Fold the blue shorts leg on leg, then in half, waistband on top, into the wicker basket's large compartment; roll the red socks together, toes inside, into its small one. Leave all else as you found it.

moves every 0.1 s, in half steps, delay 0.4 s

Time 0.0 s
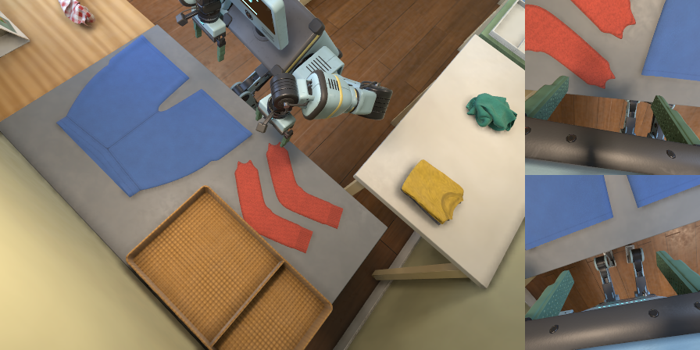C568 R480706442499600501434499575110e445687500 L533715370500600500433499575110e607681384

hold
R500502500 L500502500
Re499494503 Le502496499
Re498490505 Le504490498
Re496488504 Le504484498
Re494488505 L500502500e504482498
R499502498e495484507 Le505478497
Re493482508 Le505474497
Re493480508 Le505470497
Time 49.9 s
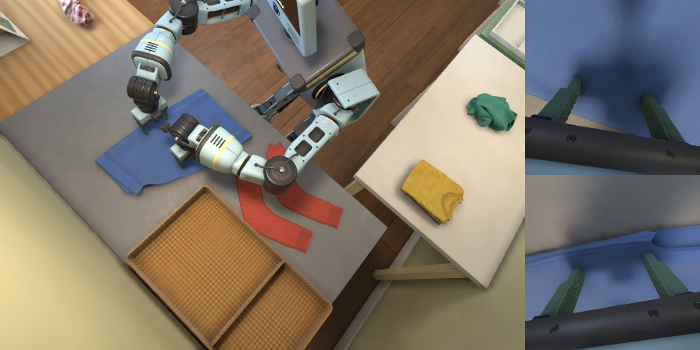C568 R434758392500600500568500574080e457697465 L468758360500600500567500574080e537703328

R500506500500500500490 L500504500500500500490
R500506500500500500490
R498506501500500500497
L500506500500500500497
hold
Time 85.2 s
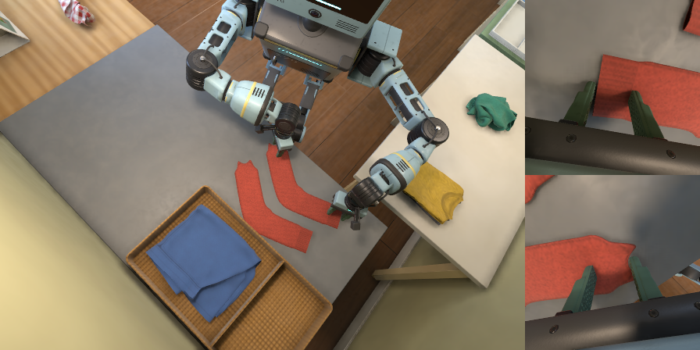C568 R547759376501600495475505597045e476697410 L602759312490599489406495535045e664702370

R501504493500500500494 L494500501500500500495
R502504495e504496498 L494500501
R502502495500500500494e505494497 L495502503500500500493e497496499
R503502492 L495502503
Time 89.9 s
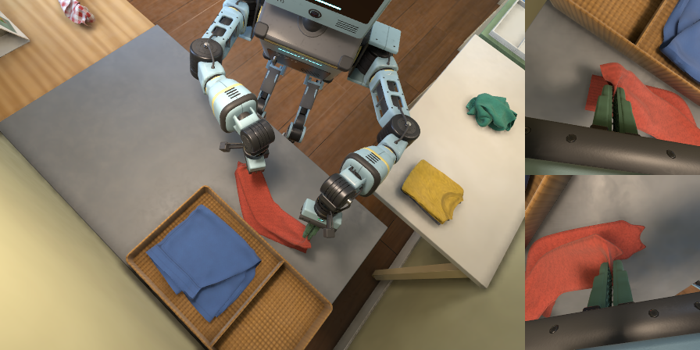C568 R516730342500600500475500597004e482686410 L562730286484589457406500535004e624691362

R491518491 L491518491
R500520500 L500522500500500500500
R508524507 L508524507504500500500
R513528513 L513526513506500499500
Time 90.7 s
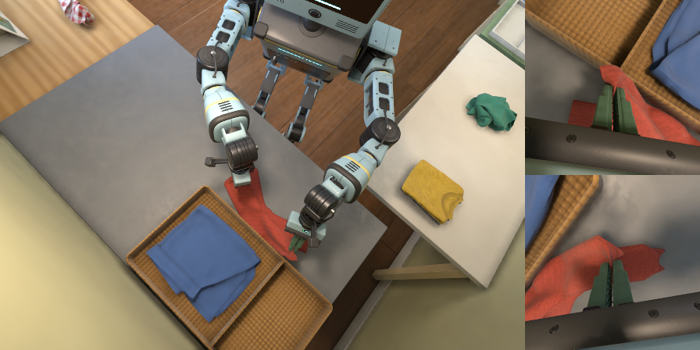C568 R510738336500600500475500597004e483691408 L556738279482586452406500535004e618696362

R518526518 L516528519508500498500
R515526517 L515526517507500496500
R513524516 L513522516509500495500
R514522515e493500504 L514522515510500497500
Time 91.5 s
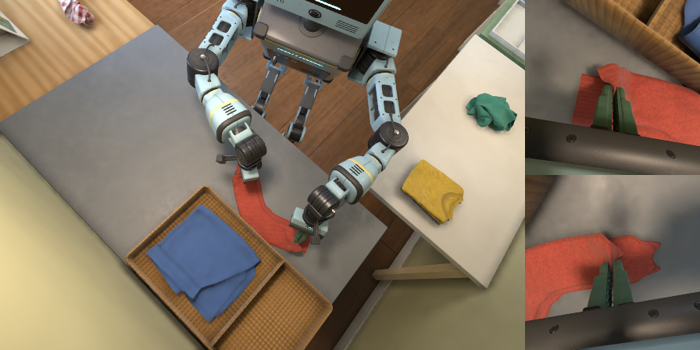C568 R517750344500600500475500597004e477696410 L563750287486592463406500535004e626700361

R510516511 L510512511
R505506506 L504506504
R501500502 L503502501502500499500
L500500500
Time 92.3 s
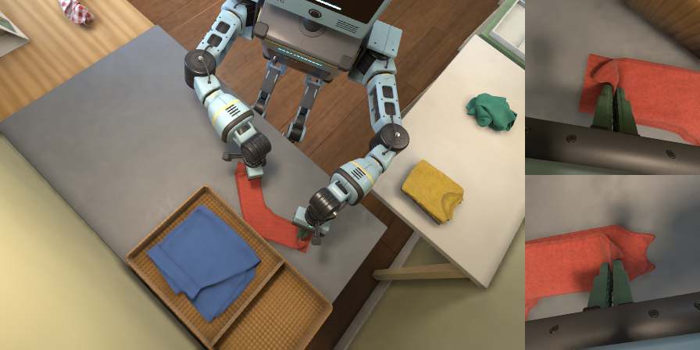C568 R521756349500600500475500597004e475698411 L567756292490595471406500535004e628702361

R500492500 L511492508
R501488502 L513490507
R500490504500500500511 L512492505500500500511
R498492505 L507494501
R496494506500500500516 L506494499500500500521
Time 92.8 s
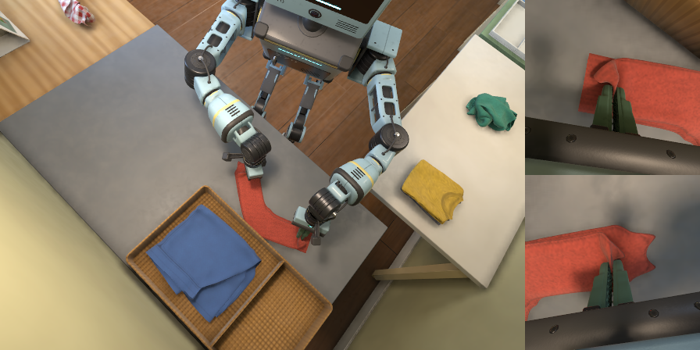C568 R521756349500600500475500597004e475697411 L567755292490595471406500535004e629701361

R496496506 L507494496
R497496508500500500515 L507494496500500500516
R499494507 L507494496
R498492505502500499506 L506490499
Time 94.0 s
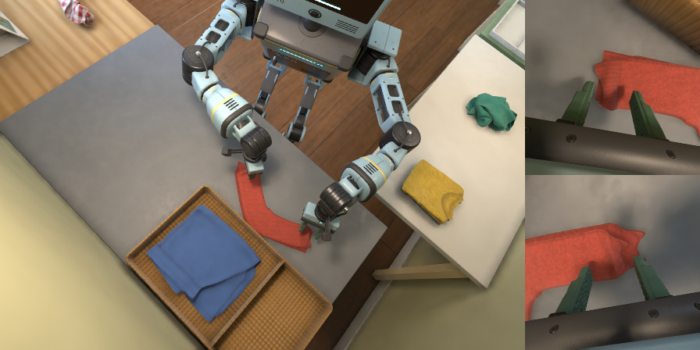C568 R520749350500600500475500597060e475694411 L573746294488594469407500537048e638696362

hold
hold
L500500500
hold
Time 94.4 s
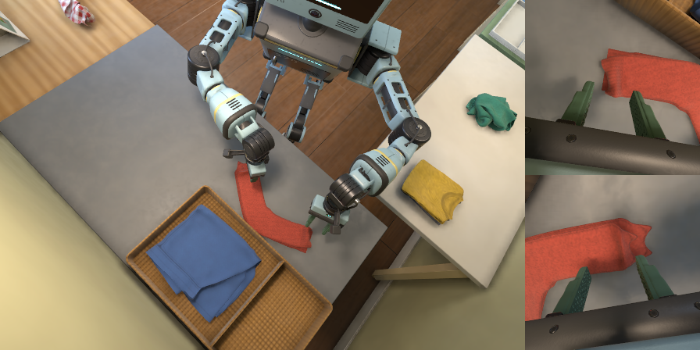C568 R521744346500600500475500597060e478692410 L575738296487594468408500539048e641693363

hold
R503512487 L508494521497510504500
R504522478500500500497 L518488540494518505497
R506526477 L524486548492520506500
R504524478 L523484549492522506500
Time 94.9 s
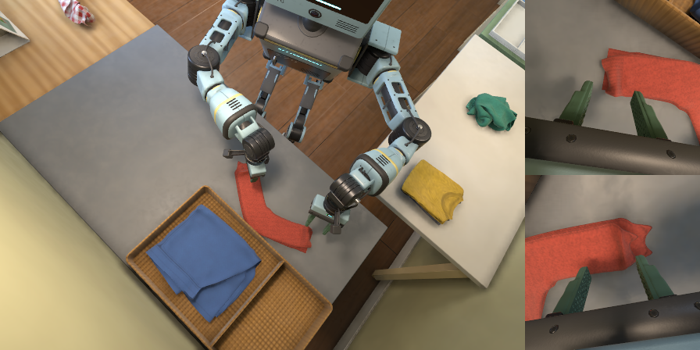C568 R521744346500600500475500597060e478692410 L575738296487594469408500539051e641693363

R501524484 L521486550494522505500e563498522
R502522490 L521486550495522507500e559498524
R500522496 L520486548495522507500e561502527
R502522499 L521488550495522507500
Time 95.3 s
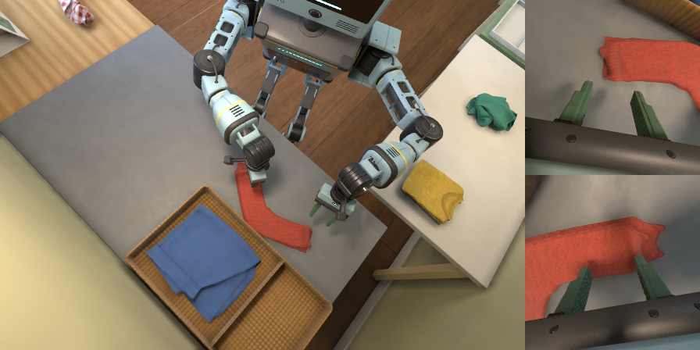C568 R522749341500600501475500597057e483695408 L579735306478591466415499552051e655694366

R500522500 L521488550494522505500
R500518500 L522484547492522506500
R500516500 L522486547492522506500
R500514500 L520488548494522505497
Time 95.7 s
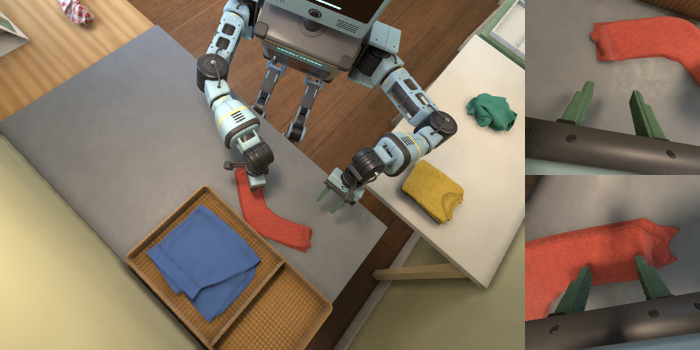C568 R522754340500600500475500597057e485698407 L584732317468588466425498566048e668694372

R500512500 L520486548494522505500
R500510500500500500497 L519488546495520507500
R500506500500500500509 L512492528
L505498509500504500500
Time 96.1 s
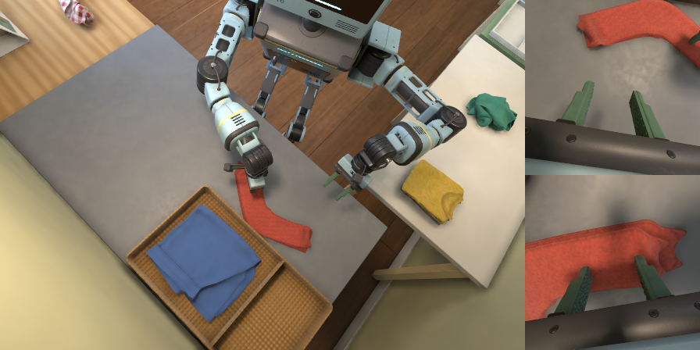C568 R522758340500600500475500597057e485700407 L588729328458584466437500577046e679696380

hold
L499500498500500500500
L499500498
hold
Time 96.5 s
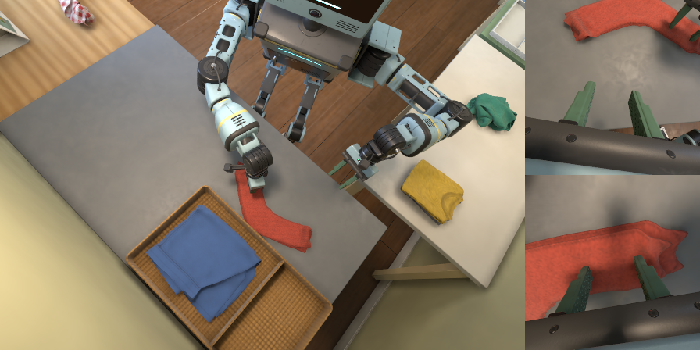C568 R522758340500600500475500597056e485700407 L591727334452582468444500583045e685697384

hold
R499506498500500500490
R501506497500500500490
R501506497500500500490
R501506497500500500490
R500506496500500500490
R500506496500500500490
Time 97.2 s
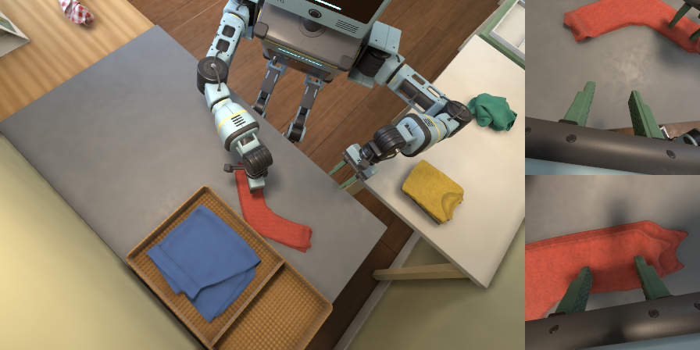C568 R522758340500600500475500597048e485700407 L591727334452582468444500583045e684697384

R500506496500500500490
R502506495500500500490
hold
R500506496500500500491
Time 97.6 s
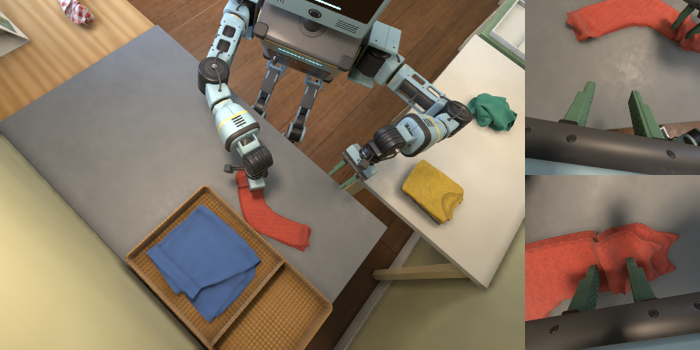C568 R523758339500600500475500597029e486700407 L591727334452582468444500583045e684697384

R502506495500500500492
R502506495500500500495
hold
hold
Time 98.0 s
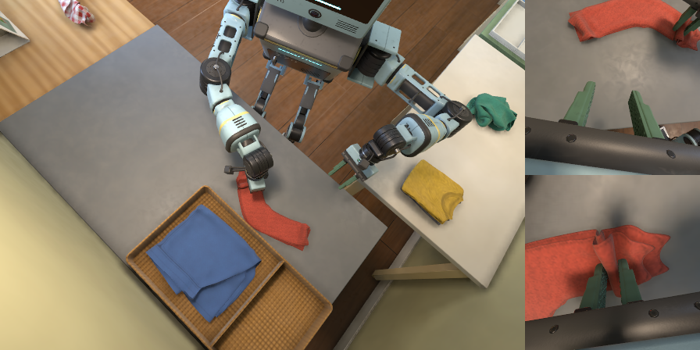C568 R523758339500600500475500597010e487700407 L591727334452582468444500583045e684697384

hold
hold
hold
R500494500
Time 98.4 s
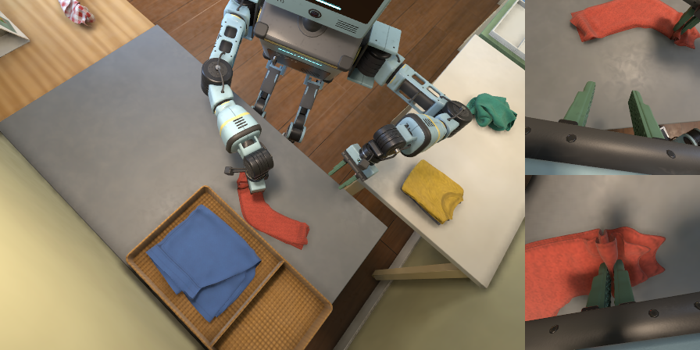C568 R523758338500600500475500597006e488700406 L591727334452582468444500583045e684697384

R502484499
R502476499
R503470501
R503466501
R503464501
R501464502500504500500
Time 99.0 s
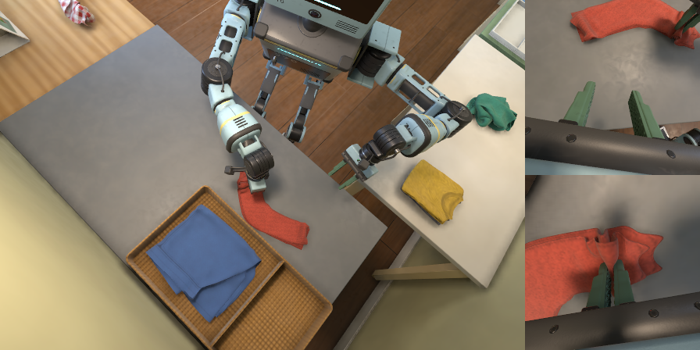C568 R523755338500600500475500597006e488699406 L591727334452582468444500583045e684697384

R501462502500508500500
R502458504500510500500
R504456504500510500500
R504452504500508500500
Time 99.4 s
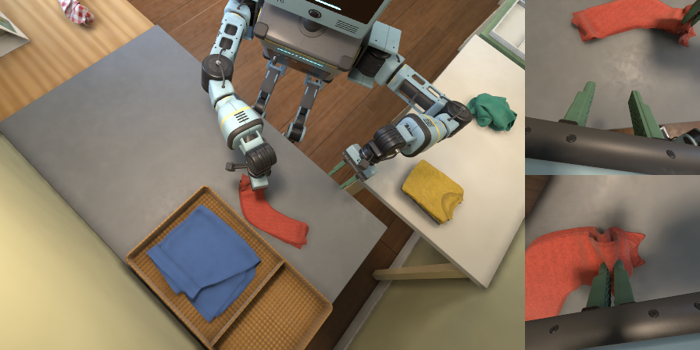C568 R524748338500600500476500597006e488695407 L591727334452582468444500583045e684697384

R504450504500508500500
R504446504500510500500
R505444506502510499500
R506442508500510500500
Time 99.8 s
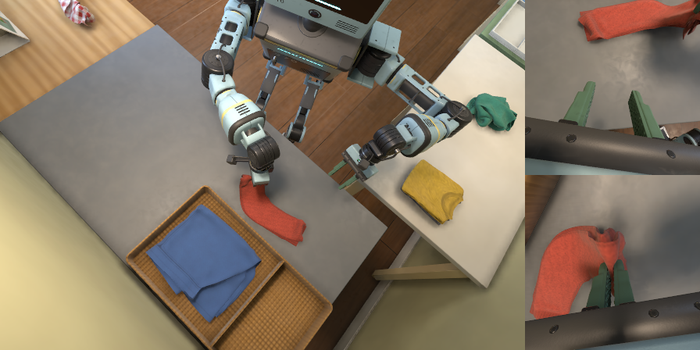C568 R524738339500600500483500599006e489690407 L591727334452582468444500583045e684697384

R507440510500510500500
R507438510500510500500
R509434509500510500500
R509432509500510500500
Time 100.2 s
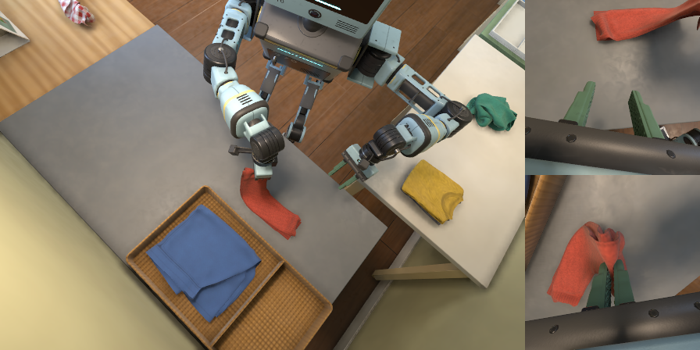C568 R525726340500600500491500600006e491684408 L591727334452582468444500583045e684697384

R507434510500508500500
R504460507
R501486502500502500500
hold
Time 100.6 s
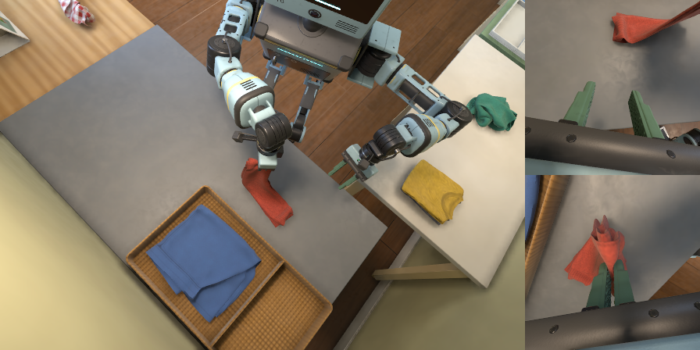C568 R527711342500600500498500600006e494676409 L591727334452582468444500583045e684697384

hold
hold
hold
hold
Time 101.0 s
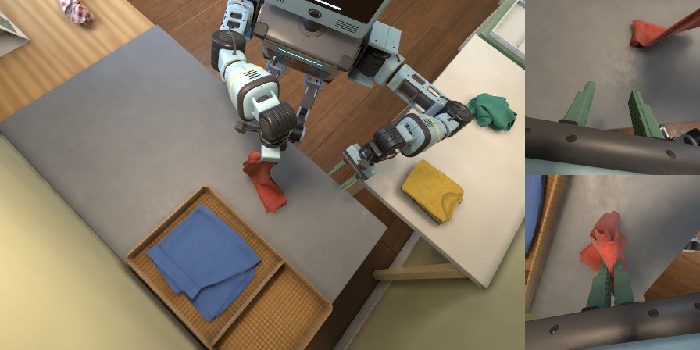C568 R528706343500600500500500600006e496673410 L591727334452582468444500583045e684697384

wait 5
L496500502501500502500
L488504506505498506500
L471508517515496512500e495498494
L452510529524494521500e491500491
L437510539534490528500e487508487
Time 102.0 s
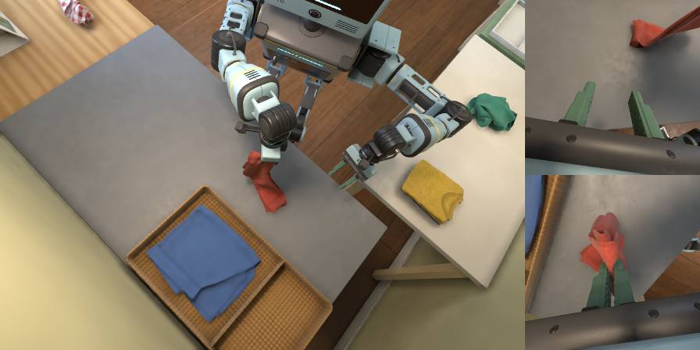C568 R528706343500600500500500600006e496674410 L590727334452582468444500583045e684697384

L422510551547486535500e479514481
L412508560557482538500e473516478
L406502566570478541500e476522479
L405494569580474542500e471526479
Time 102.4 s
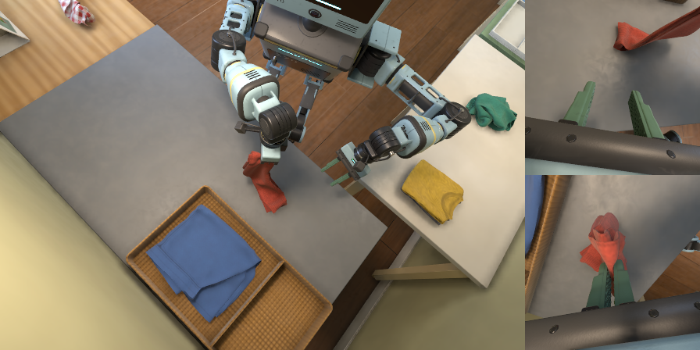C568 R528706343500600500500500600006e496673410 L581729340441578479442477578045e682698382

L406488566590470540500e466530477
L409482560599468535500e463530476
L415478550603468531500
L423476539606468527500
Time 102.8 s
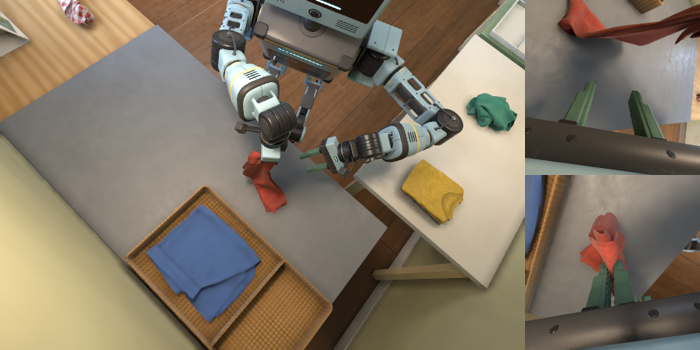C568 R528706343500600500500500600006e496673410 L560729353421561503446428543045e676702377

R500500500 L432480525607468522500
L441486512606470518500
L450494503599472515500
L458502497589476511500
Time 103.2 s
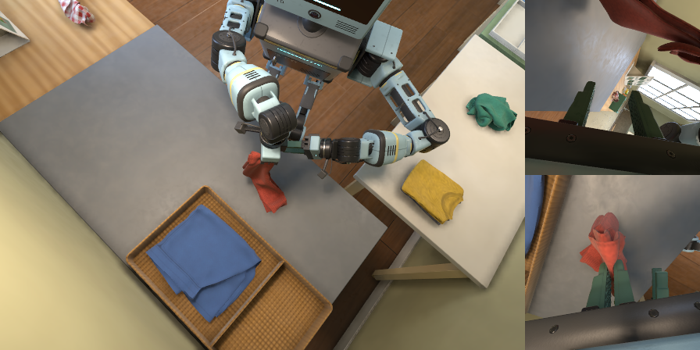C568 R528706343500600500500500600006e496674410 L541725363406531517465413466045e668709372

L466508495578480508500
L474510493565482505500
L481512494551486503500
L487510496535492502500
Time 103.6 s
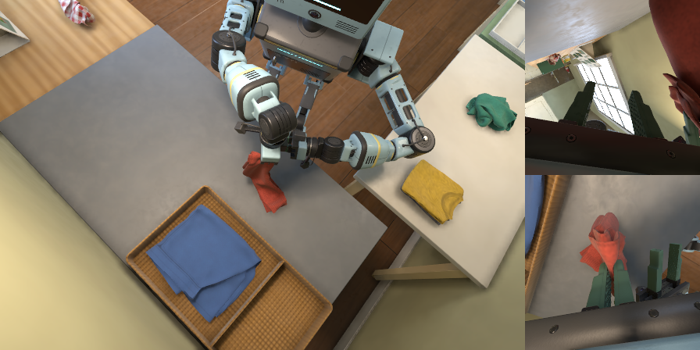C568 R528706343500600500500500600006e496674410 L530724364401508510488459410045e660718370

L494506496518496500500
L497500499504498500500
hold
L500500500
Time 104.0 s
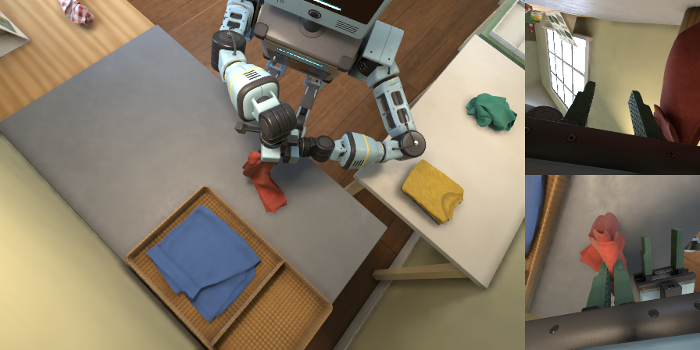C568 R528706343500600500500500600006e496674410 L525726363400502501499498400045e657722369

L500500500500500500500
R500500504
R500498518 L500500500
R499496530
R498496532
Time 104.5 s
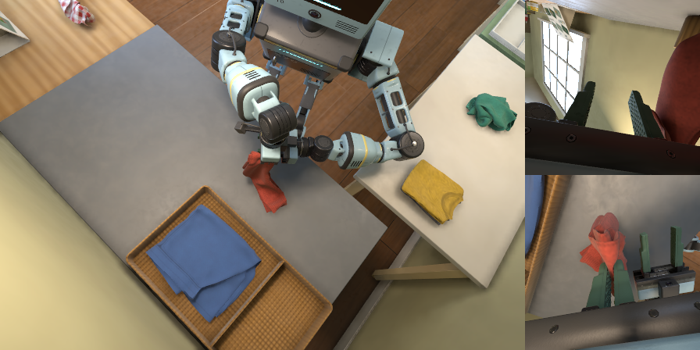C568 R528706343500600500500500600006e496674410 L525726363400502501499500400045e656722369

R500498531
R500498527e475490508
R500498522
R501500520
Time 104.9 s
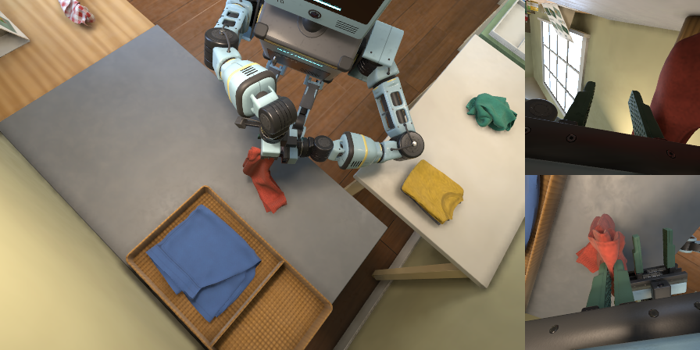C568 R527706348500600499500501600006e489673411 L525726363400502501499500400045e656722369

R499502516
R500504513
R500508509502502499500
R501514506
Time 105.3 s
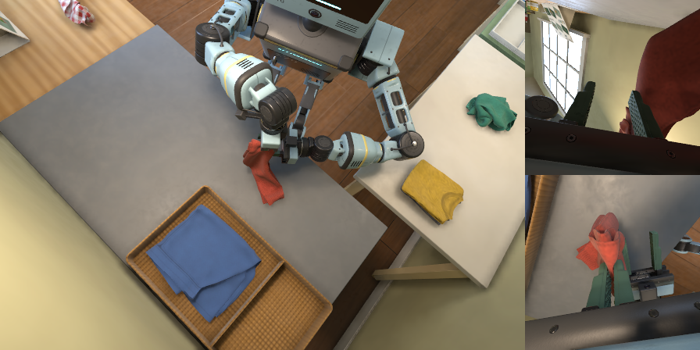C568 R527706353500600500500500600006e484672413 L525726363400502501499500400045e656722369

R501520506
R500522504
R499522503
R501520502
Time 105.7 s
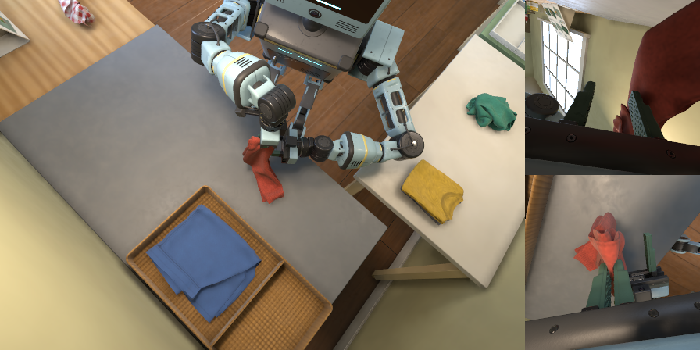C568 R527707356500600500501500600006e481673414 L525726363400502501499500400045e656722369

R500522500
R500524500
R500524500
R500524500
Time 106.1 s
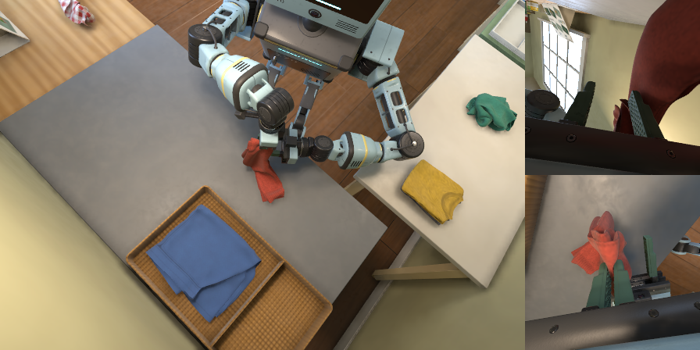C568 R528712356500600500501500600006e479675414 L525726363400502501499500400045e656722369

R500522500
R500514500
hold
hold
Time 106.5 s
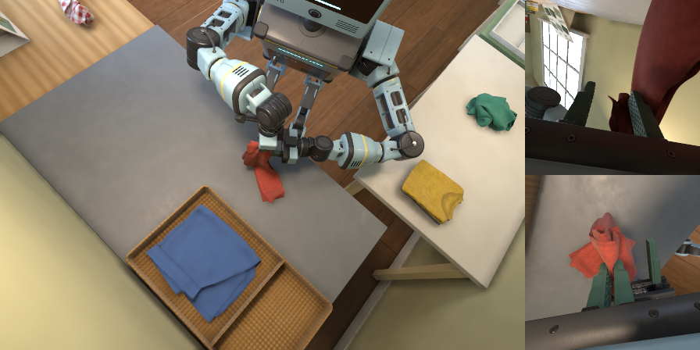C568 R527717356500600500501500600006e478678413 L525726363400502501499500400045e656722369

R500500500
hold
hold
hold
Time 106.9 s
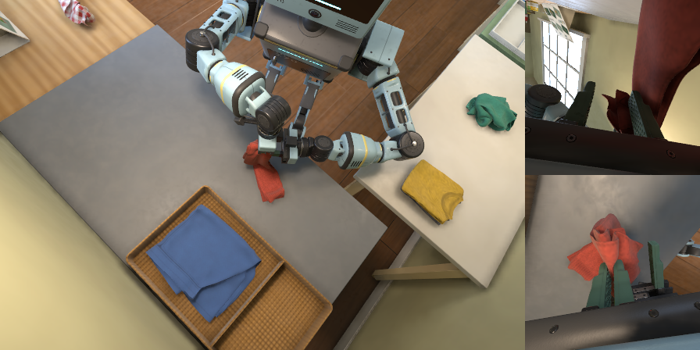C568 R528719356500600500501500600006e478679413 L525726363400502501499500400045e656722369

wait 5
R501500502 L500500500500500500506
R500502504 L500500500500500500512
R501502506
R501502506 L500500500500500500507
R501502506
R501502506
R502502508
R501502506
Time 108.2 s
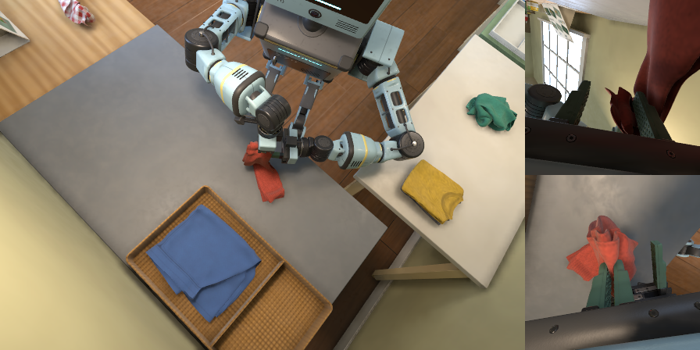C568 R528719357500600500501500600006e477679414 L525726363400502501499500400064e656722369

R502502504
hold
hold
hold
